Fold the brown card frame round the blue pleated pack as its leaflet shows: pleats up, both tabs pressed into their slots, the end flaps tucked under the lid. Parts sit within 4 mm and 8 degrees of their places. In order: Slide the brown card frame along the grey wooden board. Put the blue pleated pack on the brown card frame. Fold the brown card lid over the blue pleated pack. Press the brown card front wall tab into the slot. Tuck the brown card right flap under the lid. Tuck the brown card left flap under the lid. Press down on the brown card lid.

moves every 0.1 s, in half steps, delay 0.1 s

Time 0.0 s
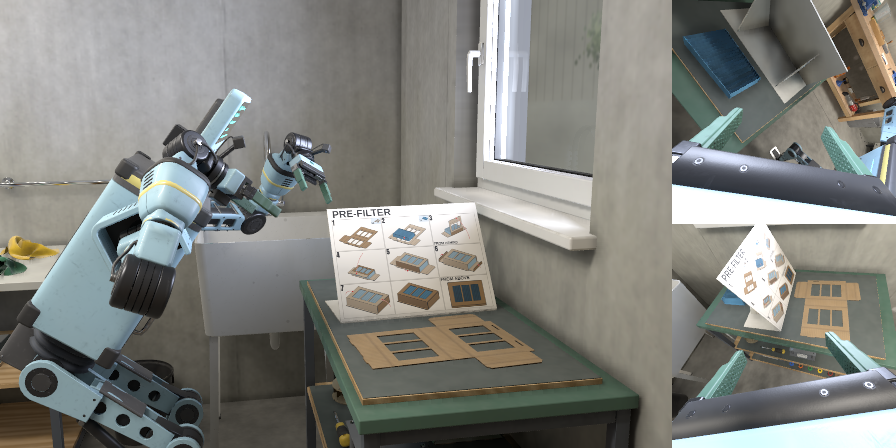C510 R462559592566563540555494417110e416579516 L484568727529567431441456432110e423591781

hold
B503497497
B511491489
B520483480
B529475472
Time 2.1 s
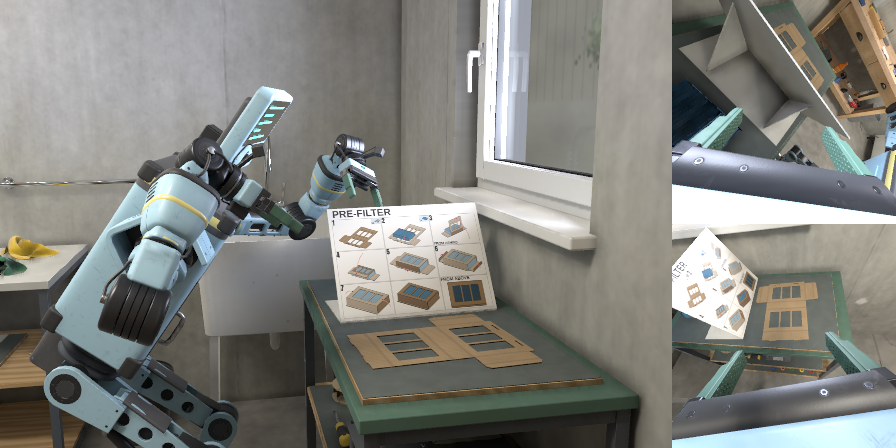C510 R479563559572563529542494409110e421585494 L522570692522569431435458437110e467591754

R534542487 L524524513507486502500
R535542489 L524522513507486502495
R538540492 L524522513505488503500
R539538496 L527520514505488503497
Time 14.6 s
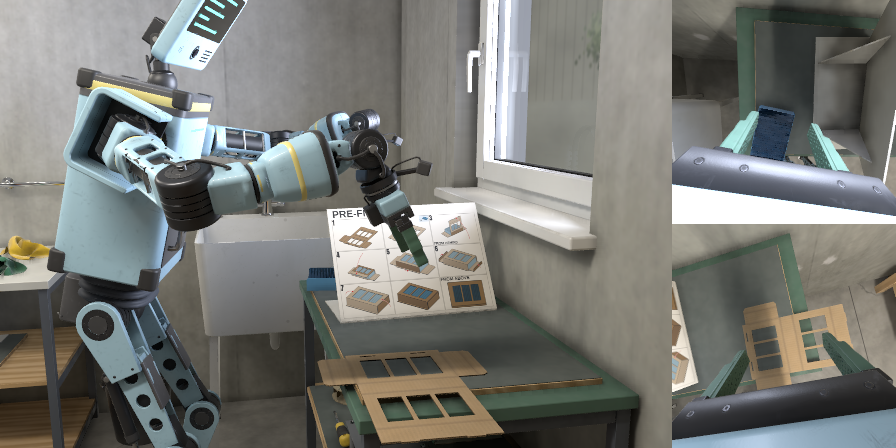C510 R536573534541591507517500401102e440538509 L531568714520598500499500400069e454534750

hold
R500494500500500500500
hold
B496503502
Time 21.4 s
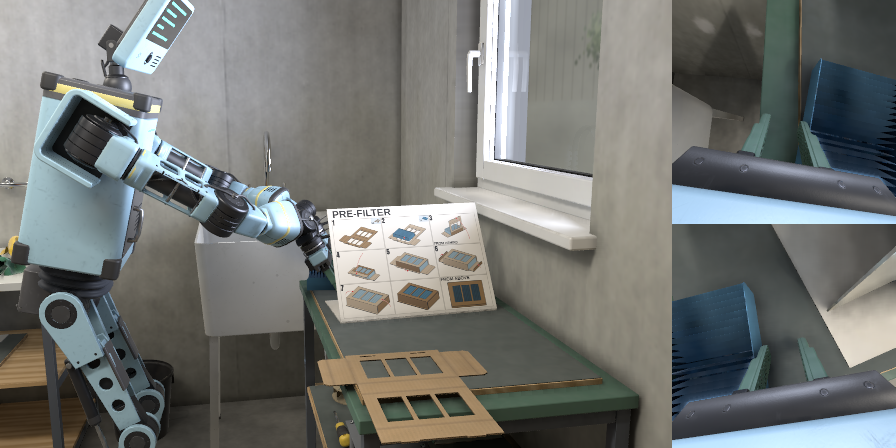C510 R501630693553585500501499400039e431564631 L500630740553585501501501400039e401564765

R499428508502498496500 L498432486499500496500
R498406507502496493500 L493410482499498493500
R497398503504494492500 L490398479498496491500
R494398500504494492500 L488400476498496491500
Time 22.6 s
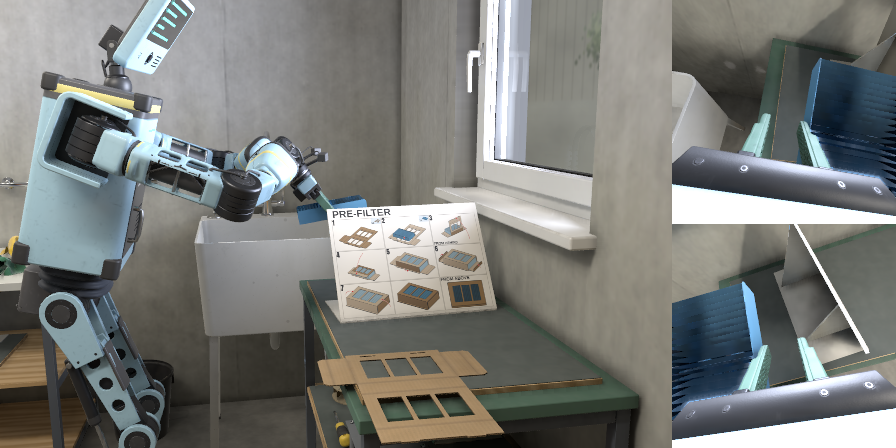C510 R496570682566575507512499401038e444549605 L491571728566575509512501401039e402548777

R474408469504494492500 L469410445499498493500
R472412466502494493500 L467412442501498492500
R469412463502494493500 L464414439499498490500
R469418463504494492500 L464420439498498491500e532452476
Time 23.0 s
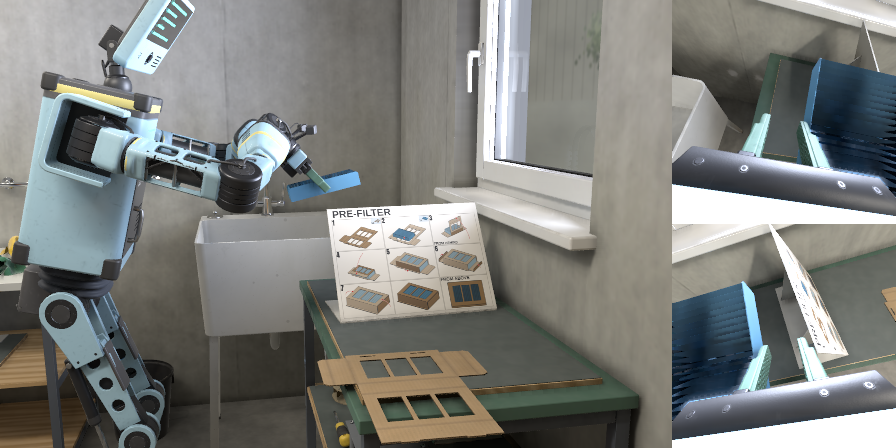C510 R491551673570571510516499401038e446542596 L484552719570570512516501401038e407542773

R474436469504494492500 L469436448499498493500e527442482
R480454480501494492500 L475454458499498493500e521450488
R489476493 L485478473499500496500e512472493
R495492504 L494492484
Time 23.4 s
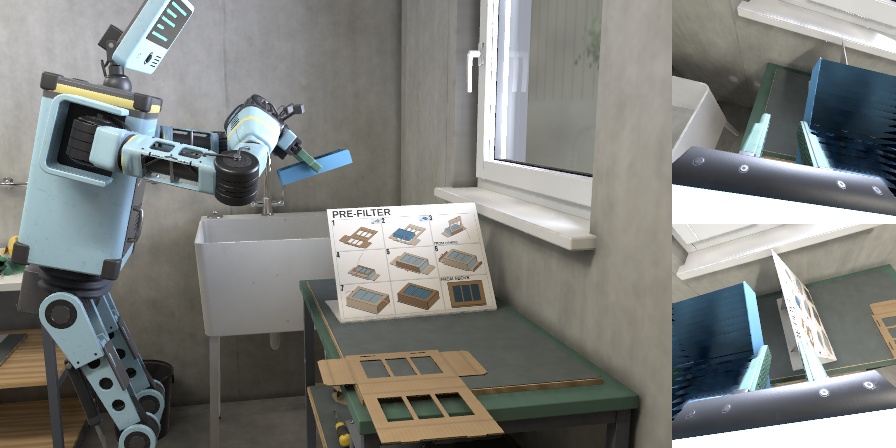C510 R487542667573567513519499402038e446539591 L479542712573567515519501402039e411533771

hold
hold
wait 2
B500499500
B500498500
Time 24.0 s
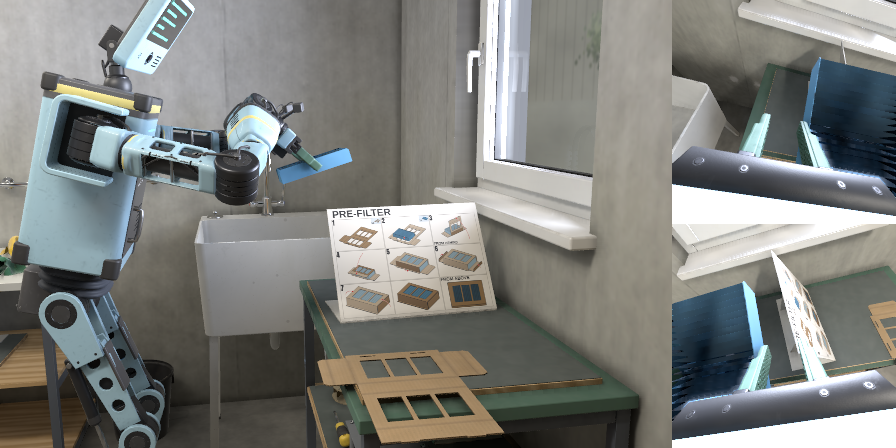C510 R487541667573567513519499402038e446539590 L479542712573567515520500402039e411532771

B500496500
B501494500
B501493500
B500492500
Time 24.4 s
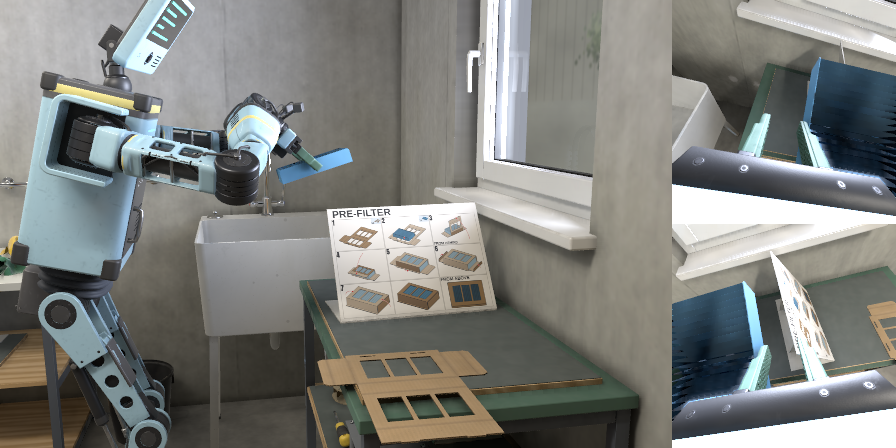C510 R488541665573567513519499402038e447539588 L479542710573567515520500402039e412532769

B500491499
B501491499
B501490500
B500490500
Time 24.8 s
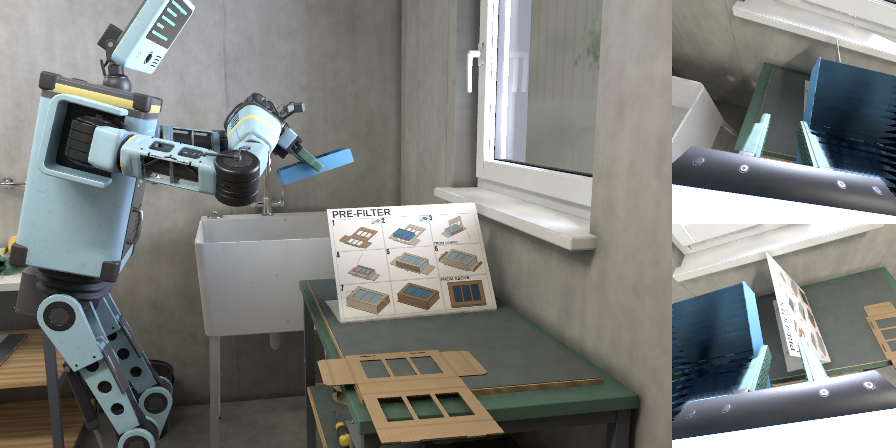C510 R489541661573567513519499402038e448539584 L480542706573567515519500402039e413532765

B500490500
L497498490 B501490500
B501491500
B500492499
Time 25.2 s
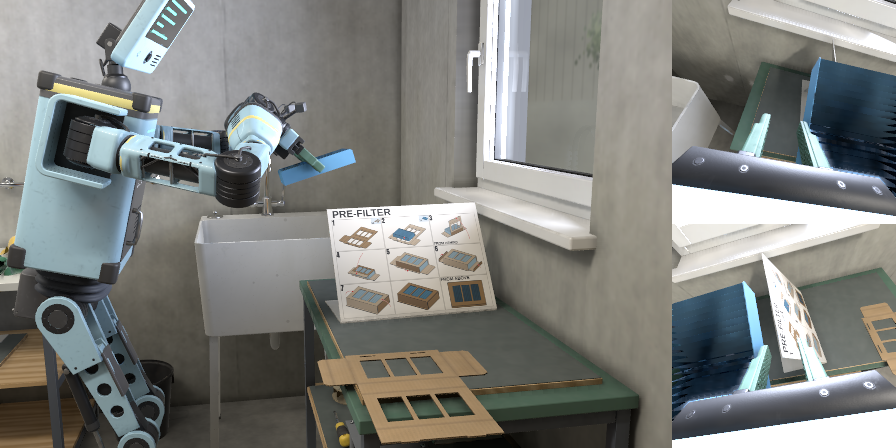C510 R490541657573567513519499402038e449539580 L481542702573567515519500402039e414532761

B500494499
B500495500
B501496500
hold
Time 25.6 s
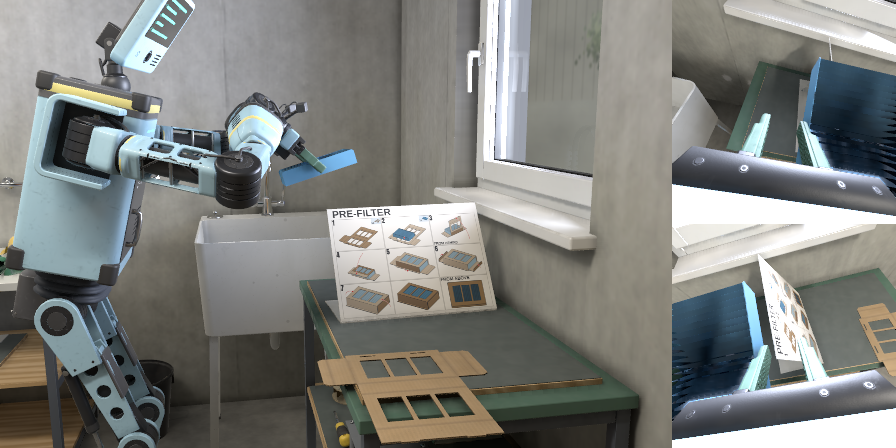C510 R490541654573567513519499402038e449539577 L482542699573567515519500402039e415532758

B500499500
B500499500
B500497500
B500496500
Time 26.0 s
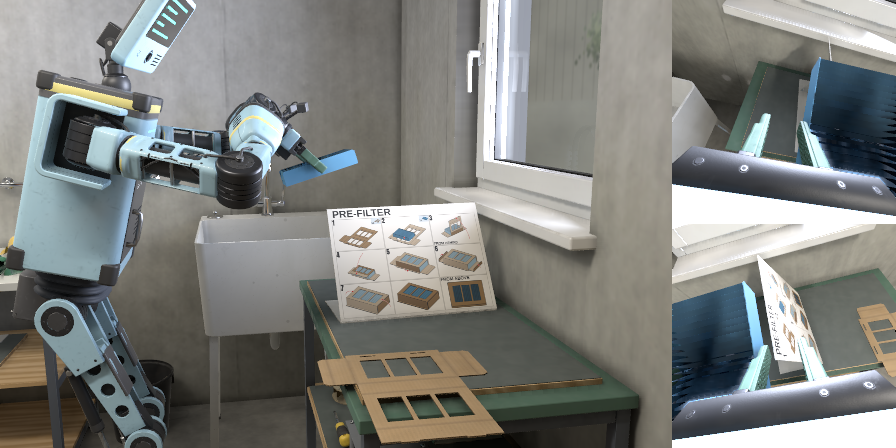C510 R491541654573567513519499402038e450539577 L482542698573567515519500402039e415532758

B500494500
B500493500
B501492500
B501491500
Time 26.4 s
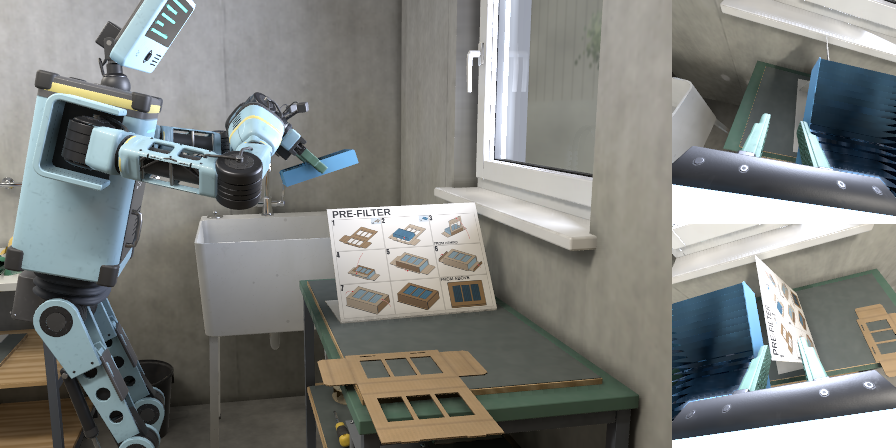C510 R491541651573567513519499402038e450539574 L483542696573567515519500402039e416532755

B501490499
B500490499
B500490500
B500490500
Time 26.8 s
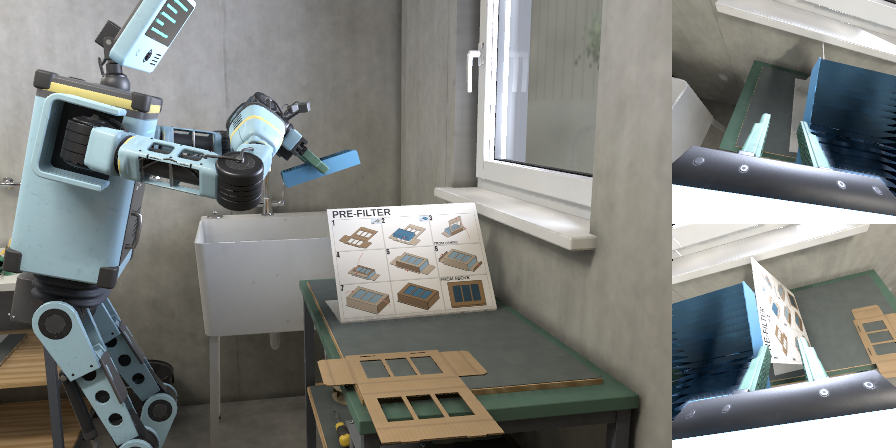C510 R492541646573567513518499402038e451539569 L484542691573567514519501402039e417532750

B501490500
B501491500
B501492500
B500494499
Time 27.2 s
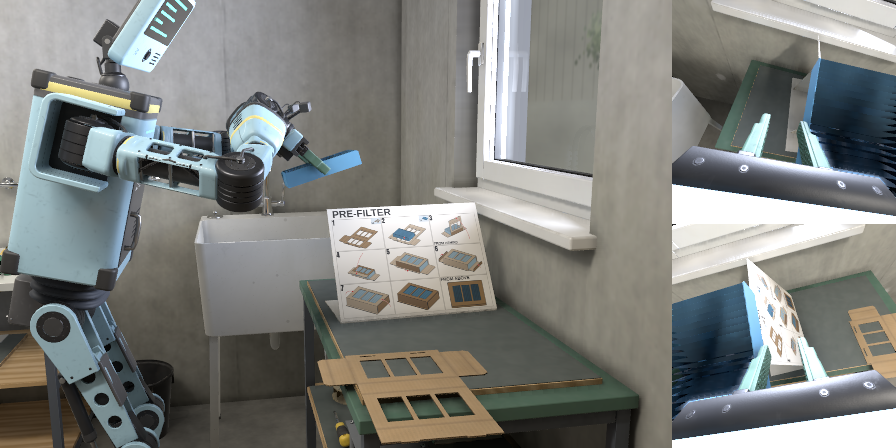C510 R493541642573567513518499402038e452539565 L485542687573567514519501402039e418532746

B500495499
B500496500
hold
hold
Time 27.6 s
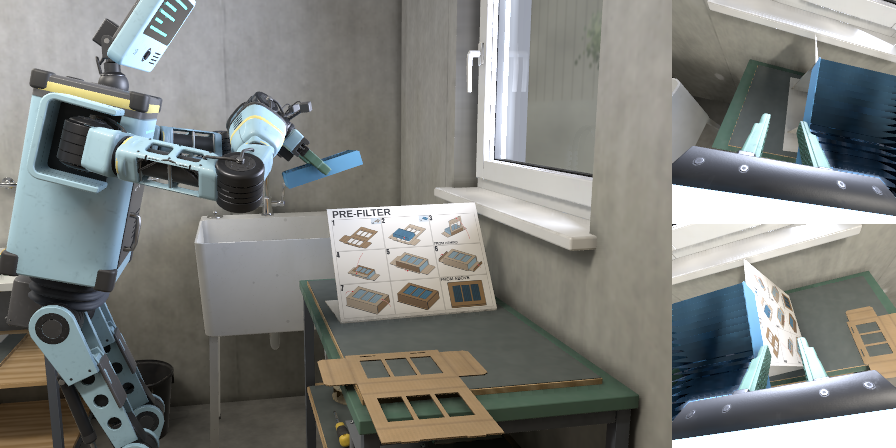C510 R494541640573567513518499402038e452539564 L485542685573567514519501402039e418532745

B500499500
B500497500
B500495500
B501494500
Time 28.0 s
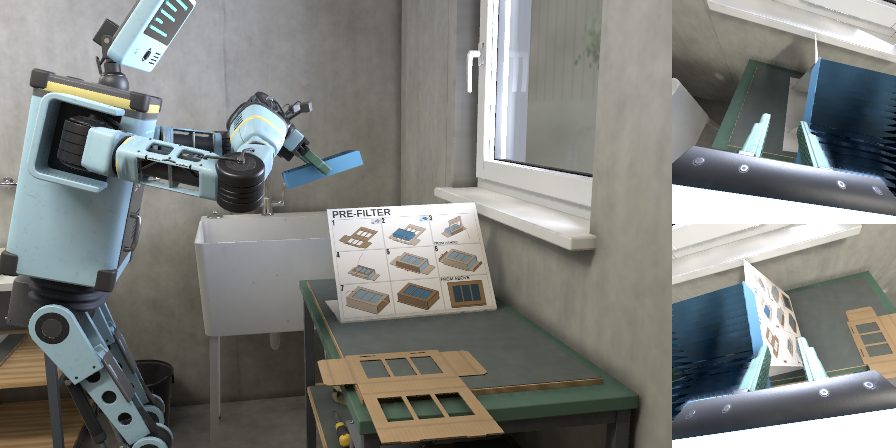C510 R494541640573567513518498402038e453539563 L486542685573567514519500402039e419532744

B501493499
B501492499
B500491500
B500490500
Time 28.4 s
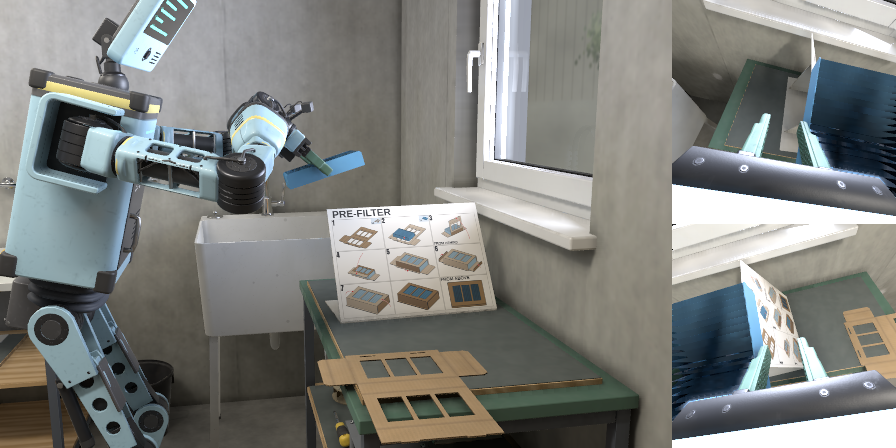C510 R495541636573567512518499402038e454539559 L487542681573567514519500402039e420532740

B500490500
B501490500
B501490500
B501490499
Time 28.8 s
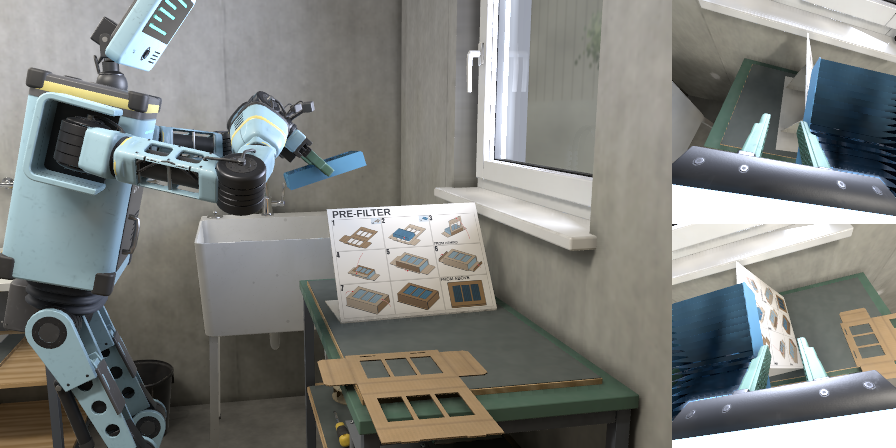C510 R496541632573567513518499402038e455539555 L488542677573567514519500402039e421532736

B500491499
B500493500
B500494500
B501495500
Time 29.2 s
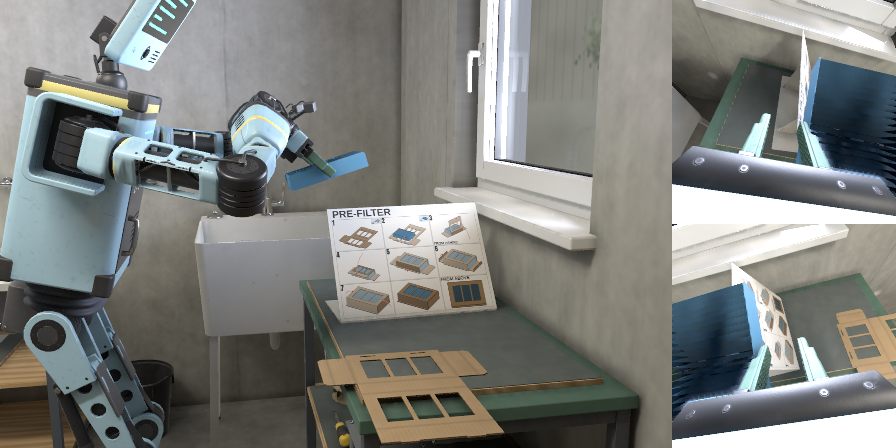C510 R497541628573567513518499402038e455539551 L488542673573567514519501402039e422532732

B501496500
hold
hold
B500499500
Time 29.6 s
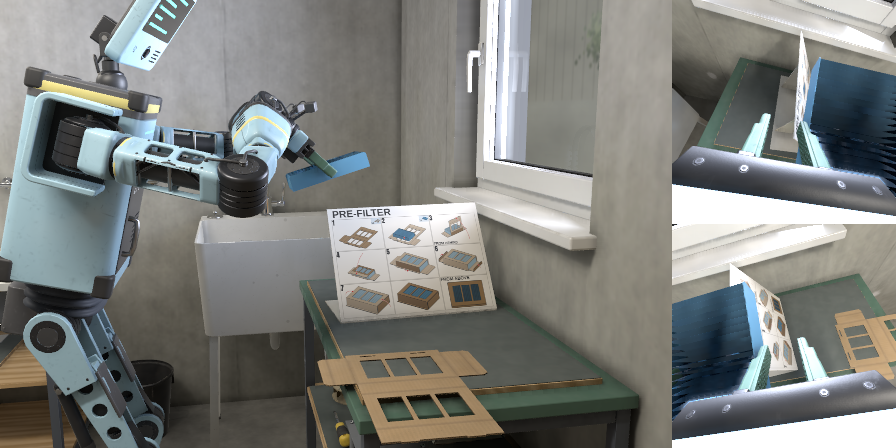C510 R497541626573567512518499402038e456539550 L489542671573567514519501402039e422532732

B500497500
B500495500
B500494500
B500492499
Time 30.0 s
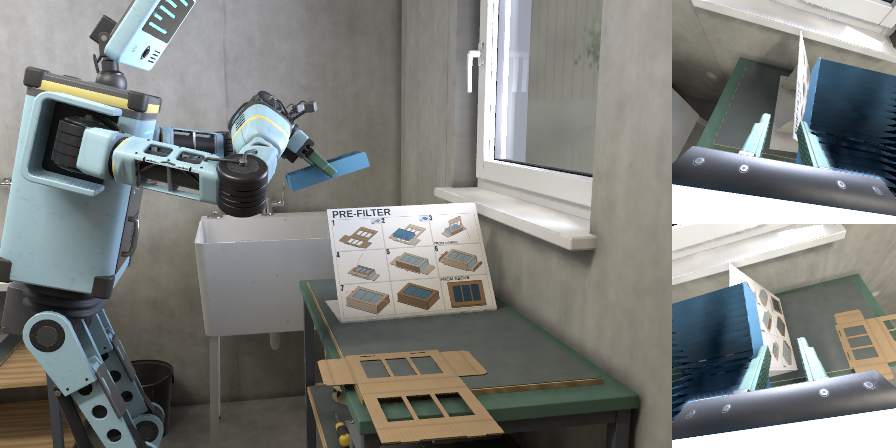C510 R497541625573567512518499402038e456539549 L489542670573567514519500402039e423532730

B500491499
B501491500
B501491500
B501490500
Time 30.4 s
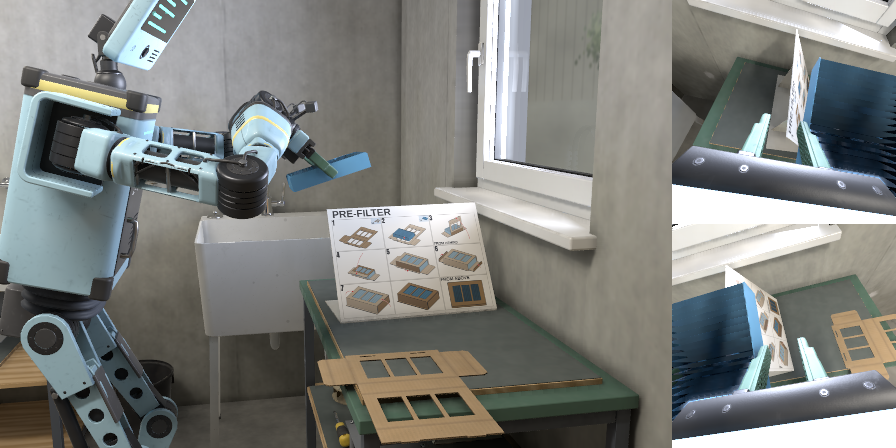C510 R498541621573567512518499402038e457539545 L490542666573567514519501402039e424532726

B500490500
B500490500
B501491499
B501491499
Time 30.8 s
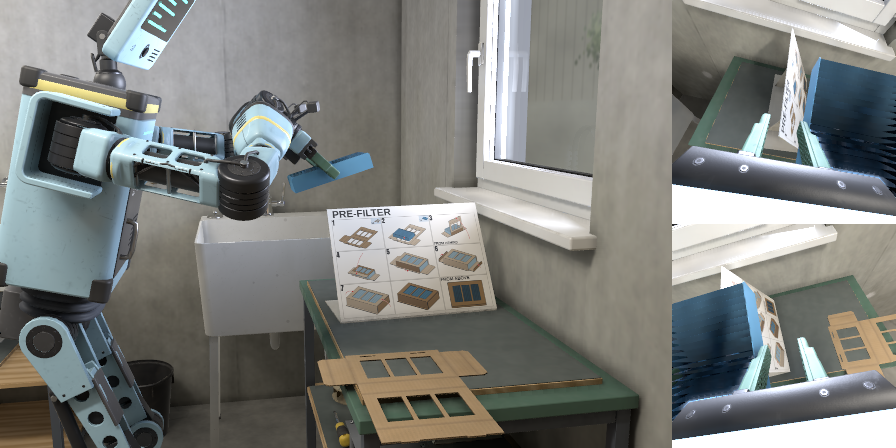C510 R499541617573567512518499402038e458539540 L491542662573567514518500402039e425532722

B500492500
B500494500
B500495500
hold
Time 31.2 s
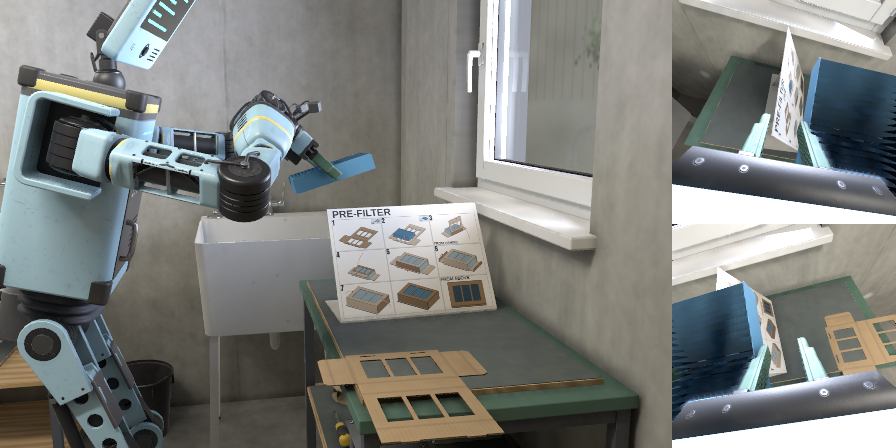C510 R500541614573567512518499402038e458539537 L492542659573567514518501402039e425532719

B500498500
hold
B501498500
B501497500
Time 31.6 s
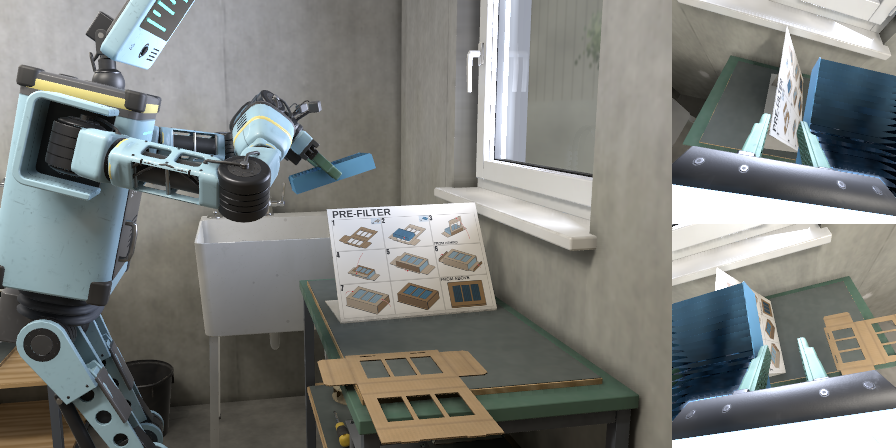C510 R500541613573567512518499402038e459539537 L492542658573567514518500402039e426532718

B500495500
B500494500
B500493500
B500492499
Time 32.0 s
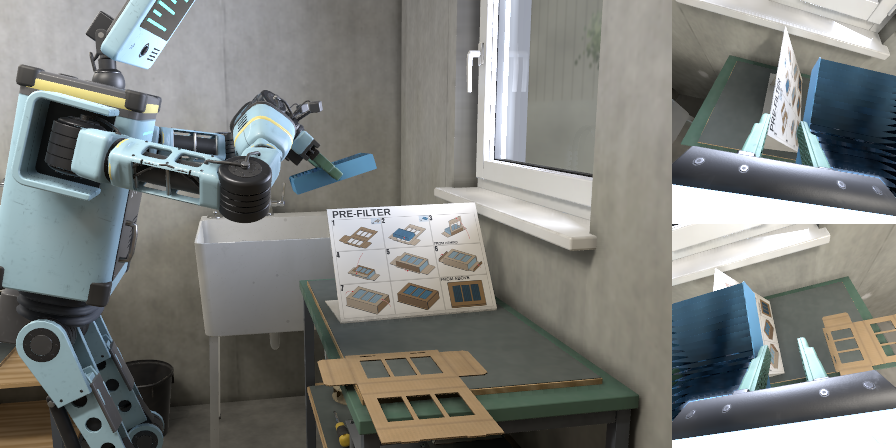C510 R501541611573567512518499402038e459539534 L493542656573567514518500402039e426532716

B501491499
B501490500
B501490500
B500490500
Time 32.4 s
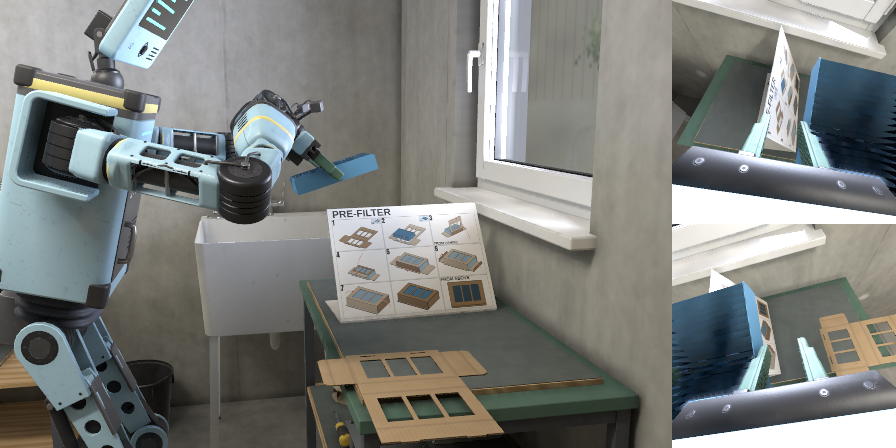C510 R502541607573567512518499402038e460539530 L494542652573567514518500402039e428532711

B500490500
B501491500
B501491499
B500492499
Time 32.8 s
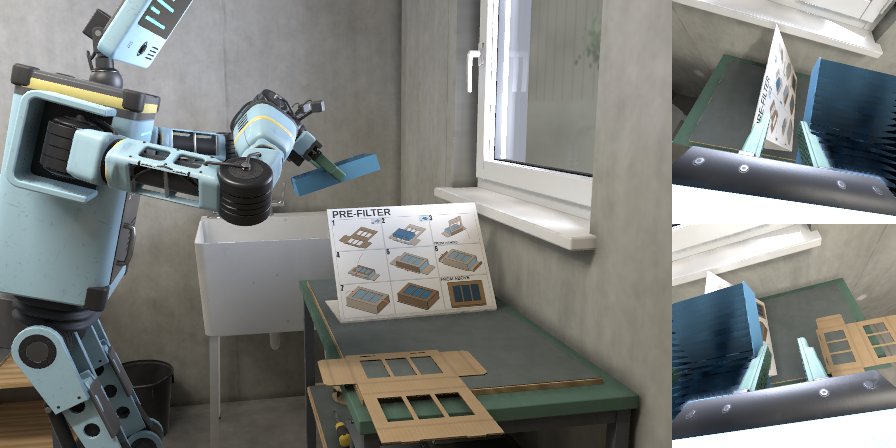C510 R503541603573567512517499402038e461539526 L495542647573567514518500402039e429532707

B500494500
B500496500
B500497500
hold
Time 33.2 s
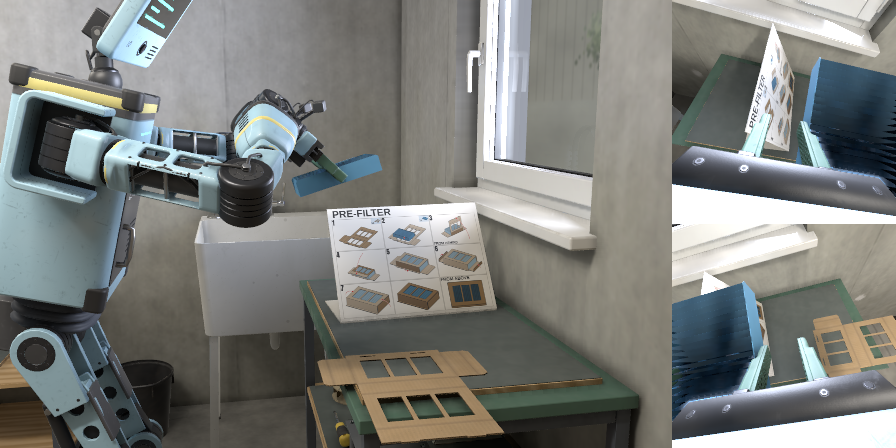C510 R503541600573567512517499402038e461539524 L495542645573567514518501402039e429532705

B501499500
B501498500
B500497500
B500495500
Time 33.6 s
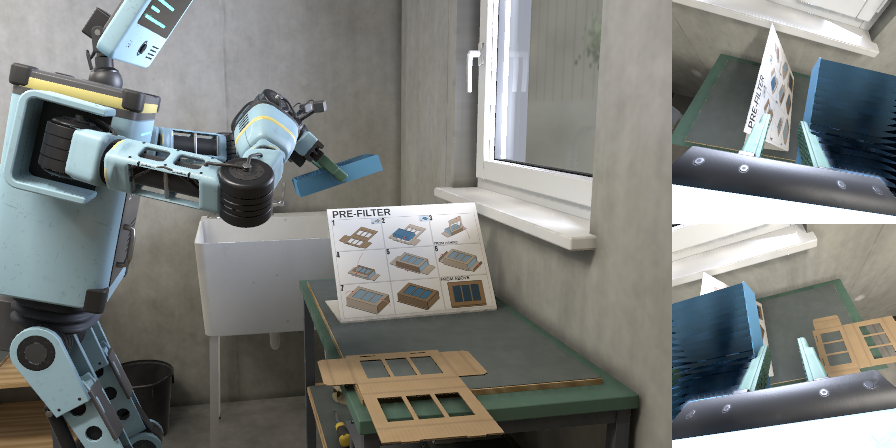C510 R504541600573567512517499402038e462539523 L496542644573567514518500402039e429532704

B500493500
B500492500
B500491499
B501491499
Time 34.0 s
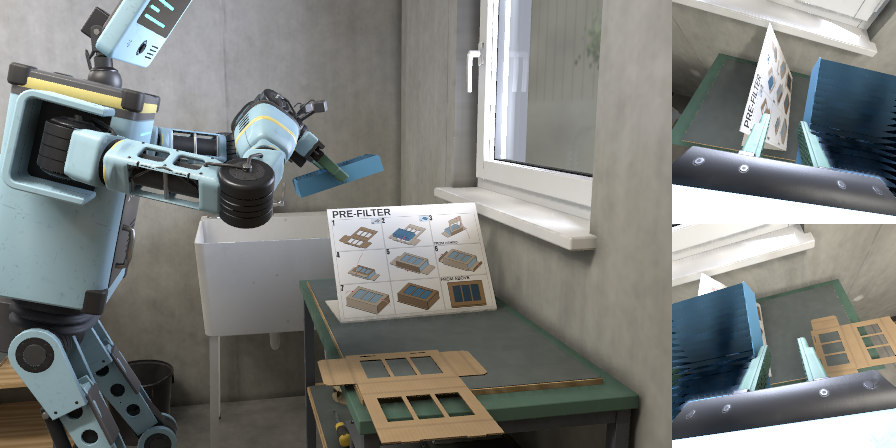C510 R504541596573567512517499402038e462539520 L496542641573567514518500402039e430532701

B501491500
B501490500
B501490500
B500490500
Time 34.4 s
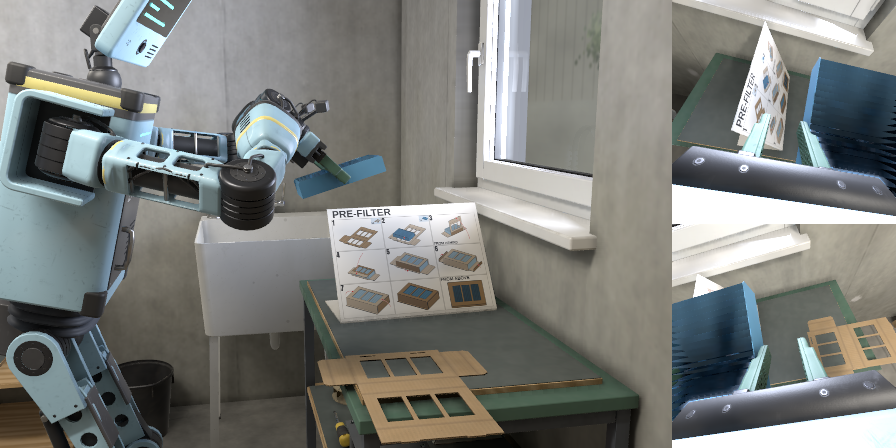C510 R505541593573567512517499402038e463539517 L497542638573567514518500402039e431532698

B500491500
B500492499
B501493499
B501494500
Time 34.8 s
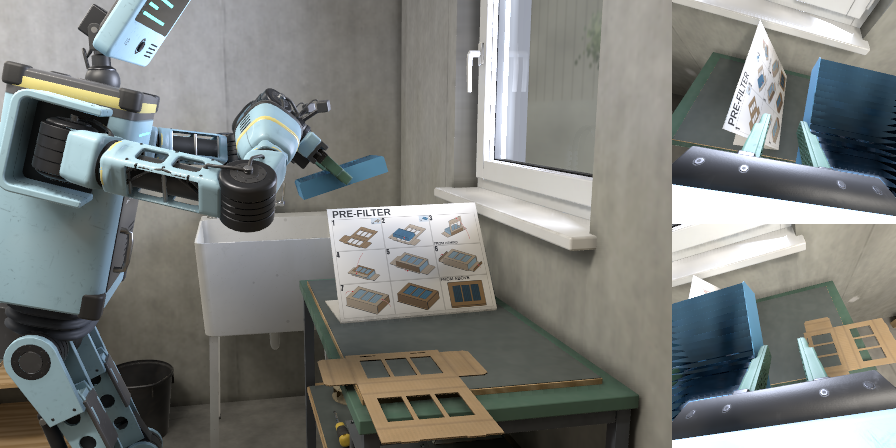C510 R506541588573567512517499401038e464539513 L498542633573567514518500402039e432532694

B500495500
B500497500
hold
B500499500
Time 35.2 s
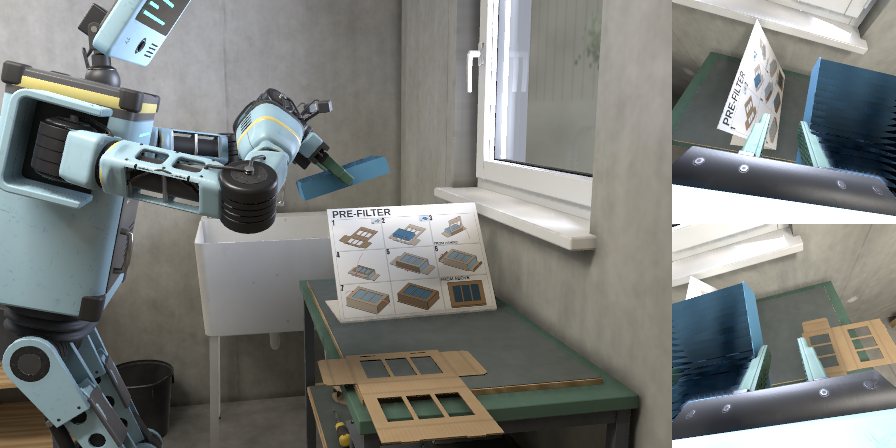C510 R507541586573567512517499401038e464539510 L499542631573567514518501402039e433532692

B500498500
B500496500
B500495500
B500493500
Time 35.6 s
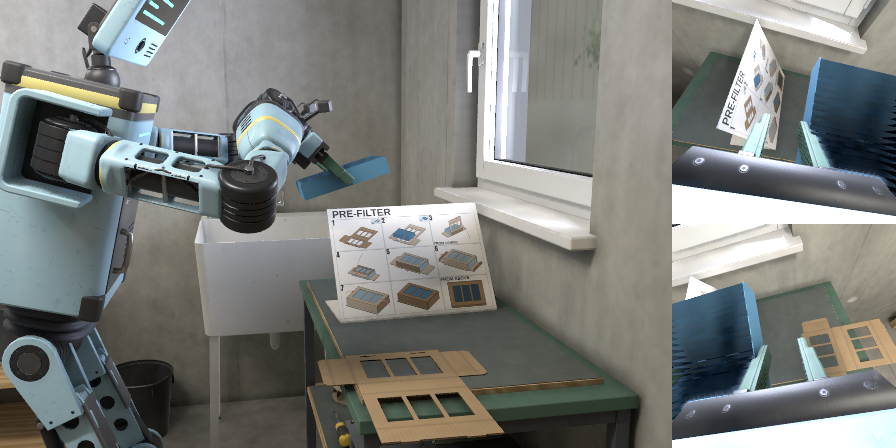C510 R507541585573567512517499401038e465539509 L499542630573567513518500402039e433532690

B501492500
B501491500
B501491499
B500490499
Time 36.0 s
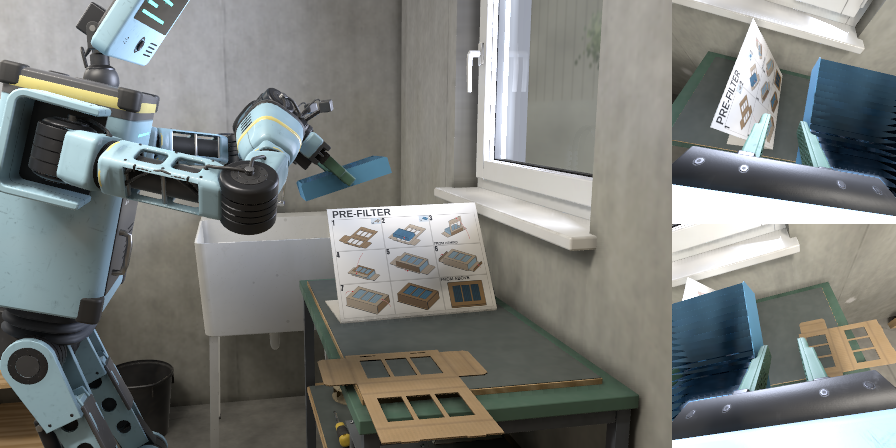C510 R508541582573567512517499401038e465539505 L500542627573567513518500402039e434532687

B500490500
B501490500
B501490500
B501491500
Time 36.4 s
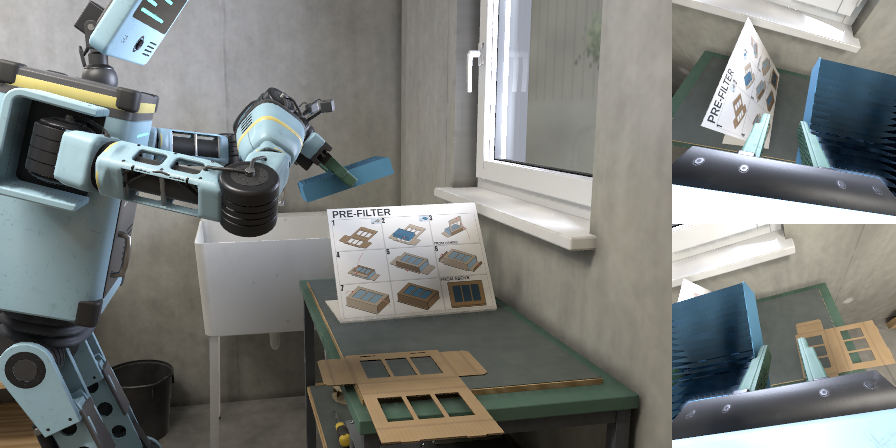C510 R508541577573567512517499401038e466539501 L501542622573567513518500402039e435532682

B500492500
B500493499
B500494499
B500496500
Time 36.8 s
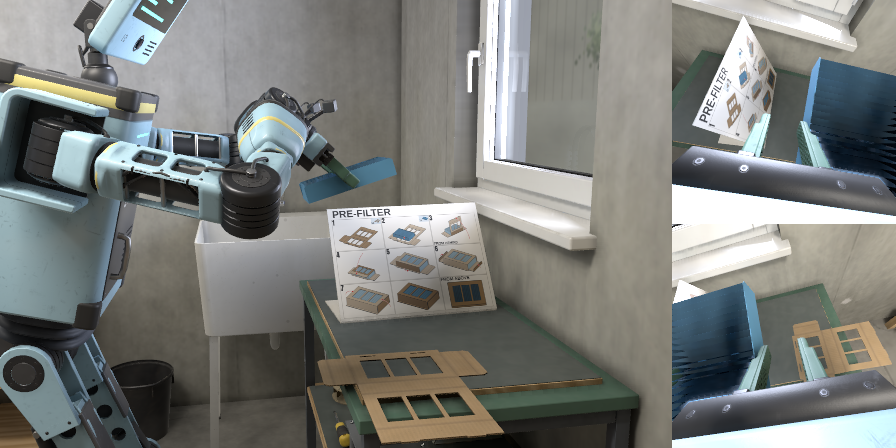C510 R509541574573567512517499401038e467539498 L502542619573567513517500402039e436532679

hold
B500499500
hold
B501497500
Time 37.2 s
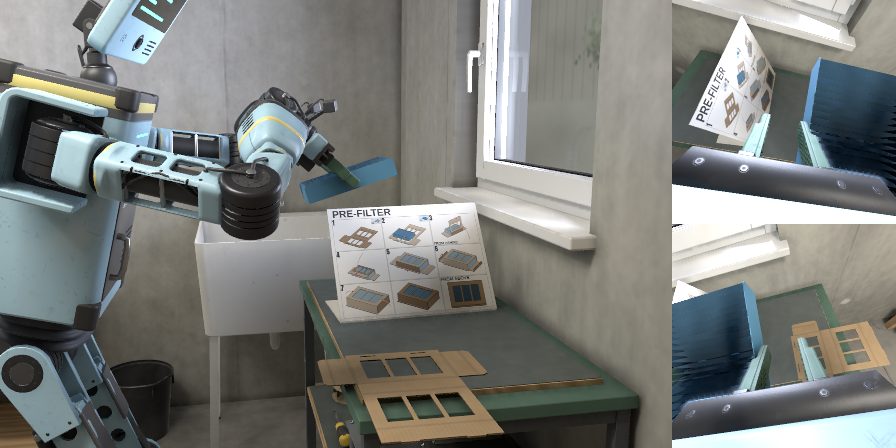C510 R509541573573567511517499401038e467539497 L502542618573567513517500402039e436532679

B501496500
B500494500
B500493500
B500492500
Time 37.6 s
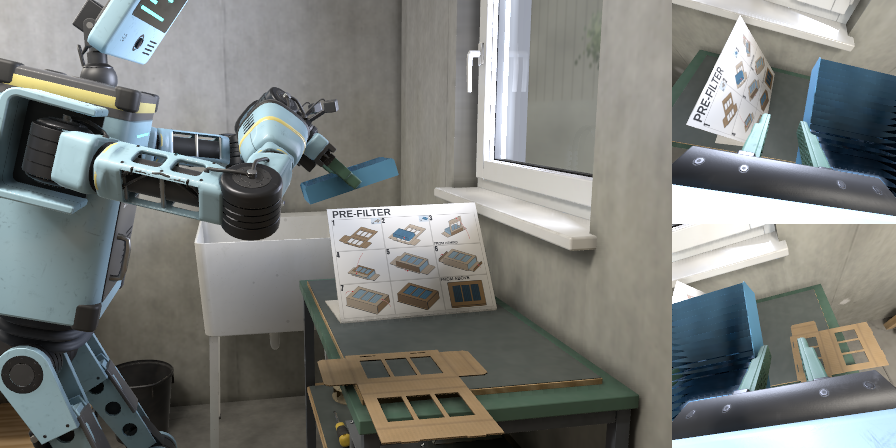C510 R510541571573567511517499401038e468539495 L503542616573567513517500402039e436532676

B501491499
B501490499
B501490500
B500490500
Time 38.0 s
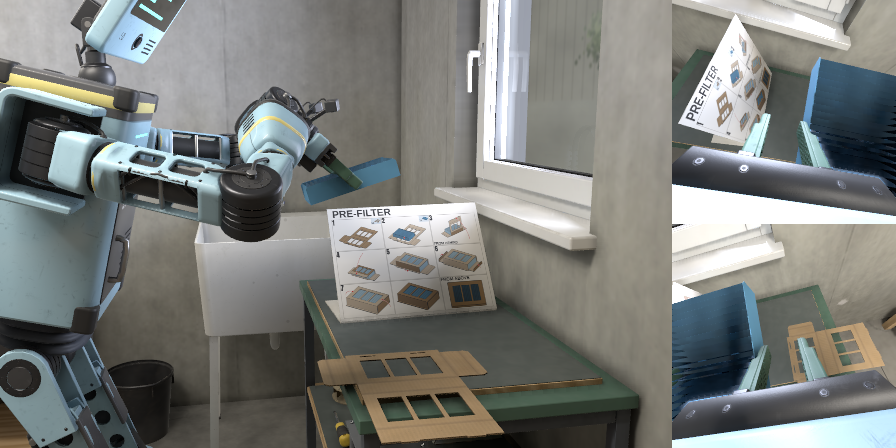C510 R511541567573567511517499401038e469539491 L504542612573567513517500402039e438532672

B500490500
B501490500
B501491500
B500492499
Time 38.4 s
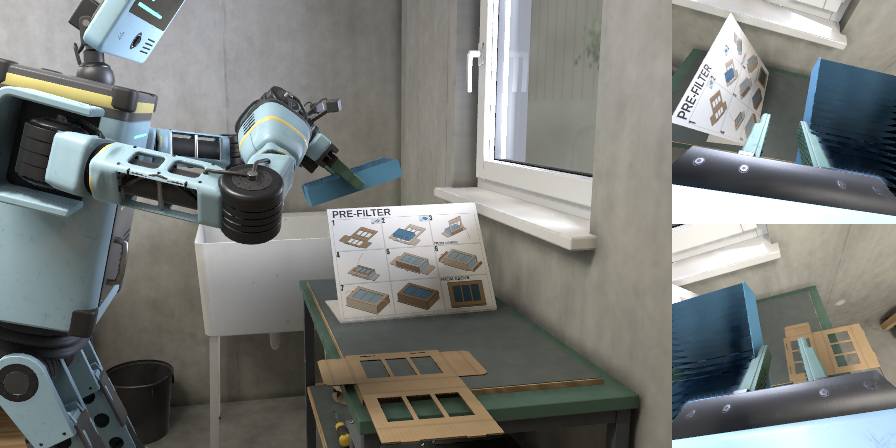C510 R512541563573567511517499401038e470539486 L504542608573567513517500402039e439532668

B500493499
B500495500
B500497500
B500498500
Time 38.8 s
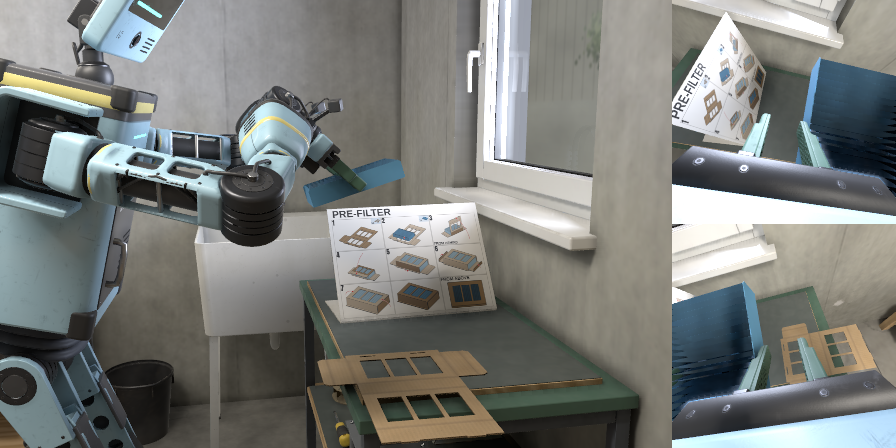C510 R512541560573567511517499401038e470539484 L505542605573567513517501401039e439532666

hold
hold
hold
R496506508 L499506490
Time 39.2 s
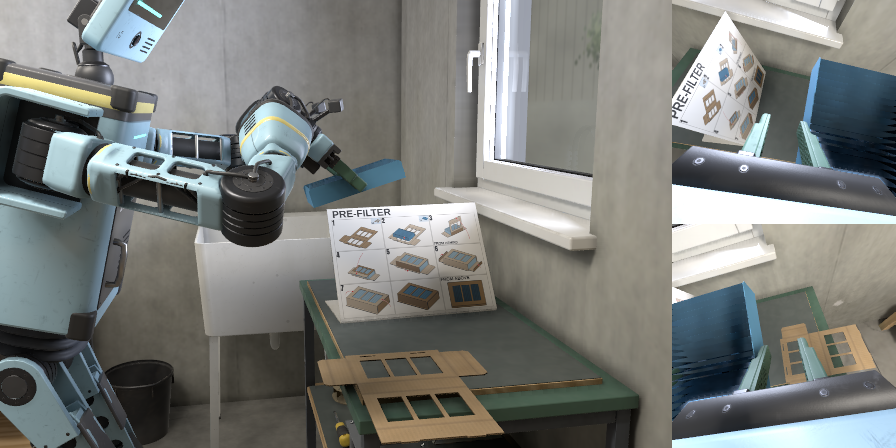C510 R512541559573567511516499401038e470539484 L505542604573567513517500401039e439532665

R499520508501500502500e507514502 L499518490e509526495
R499532508e515528503 L499532490498502501500e516544494
R498542510501498502500e522542505 L499544490e525558495
R496542508501498502500e524546506 L501540489498504501500e525560495
